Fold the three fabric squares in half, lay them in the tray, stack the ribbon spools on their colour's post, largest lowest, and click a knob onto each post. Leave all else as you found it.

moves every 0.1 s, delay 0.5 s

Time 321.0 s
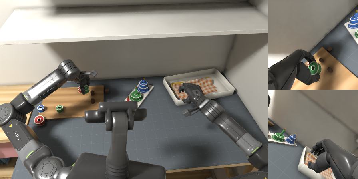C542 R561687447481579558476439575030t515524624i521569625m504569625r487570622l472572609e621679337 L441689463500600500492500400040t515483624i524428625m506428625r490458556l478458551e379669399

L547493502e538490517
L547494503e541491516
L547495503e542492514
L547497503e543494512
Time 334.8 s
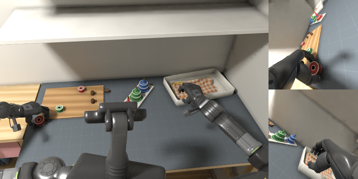C542 R561687447481579558476439575030t515524624i521569625m504569625r487570622l472572609e621679338 L385709425497597523425513436051t515487625i524421625m506420625r490460566l479461559e351674325

Lt500497500i499501500m500501500
Lt501490498i499504499m500502499r500500498l500500499
Lt501482497i499508499m500505499r500500497l500500497
Lt501482496i499509498m500507498r500500497
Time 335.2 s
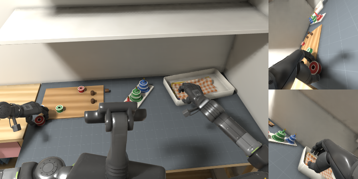C542 R561687447481579558476439575030t515524624i521569625m504569625r487570622l472572609e621679338 L385709425497597523425513436042t515483625i524427626m506426625r490460566l479461559e351674325

Lt501483497i499511498m500509498r500500497l501500497
Lt501483497r500500497
Lr500500497l501499498
Lt501488498i499507499m500506499r500500497l500500498
Ll500500498
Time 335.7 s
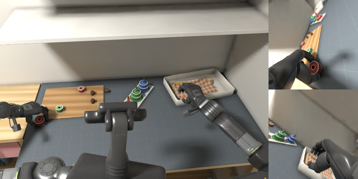C542 R561687447481579558476439575030t515524624i521569625m504569625r487570622l472572609e621679338 L385709425497597523425513436040t515481624i524426625m506426625r490460564l479461557e351674325

Lr500499497l500500498
Lm500506498l500499498
L501497499
L501489499r500499499l500499499
L502479499
L505467501500499500500
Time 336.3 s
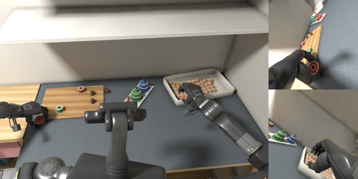C542 R561687447481579558476439575030t515524624i521569625m504569625r487570622l472572609e621679338 L385709425497597523425513436040t515481624i524427625m506426625r490460559l479460553e351674325

L512460503498497500500r499499499l500499500e498500519
L525464507496493500500e498499530
L538474510494490499500e498499537
L547482513494488499500e500498544
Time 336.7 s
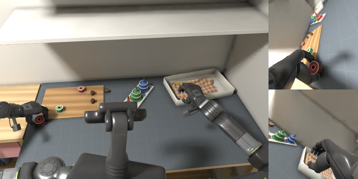C542 R561687447481579558476439575030t515524624i521569625m504569625r487570622l472572609e621679338 L386707425497597523425513436040t515482624i524427625m506426625r490459557l478459551e351674326

L548485513494488499500
L549489512495488498500
L549490513496488498500t501486498i499508499
L549491512497488498500t501487498r500499499
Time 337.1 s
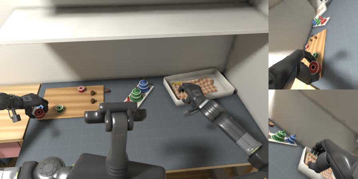C542 R561687447481579558476439575030t515524624i521569625m504569625r487570622l472572609e621680338 L391694427496598520428511431040t515482624i524427625m506427625r490458556l478458551e351674335

L550490512497488498500
L549491512497488498500t501484497i499508498m500507498e522497557
L549492512497488498500t501483497i499509498m500508498e526493555
L549492512498488498500t501482497i499510498
